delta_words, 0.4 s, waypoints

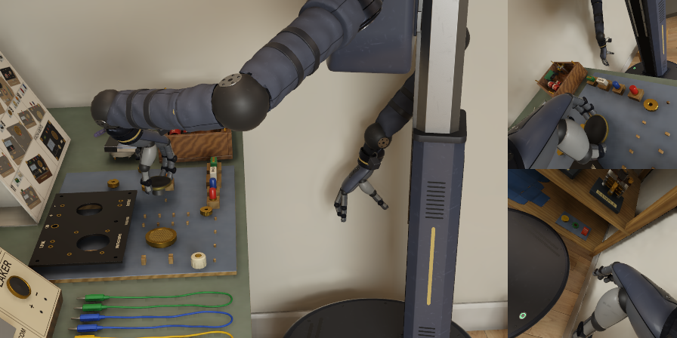R 259 1125 2025, 33 94 -4, -93 33 12, 96, tips 15 -12 123, 21 106 124, 4 106 125, -13 107 122, -28 104 102. L -226 775 1555, 1 100 0, -47 0 -89, 50, tips 15 -14 124, 24 -79 125, 6 -78 125, -10 -40 61, -21 -40 55. Base. Camera 1658, -2 44 90, 100 4 0

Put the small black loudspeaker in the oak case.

R right 0t500500500i500500500r500500500 L right 7 up 46 away 62 tipaway 0 close 15t501477496i499511498m500512497r500500497l500499498 B500500500
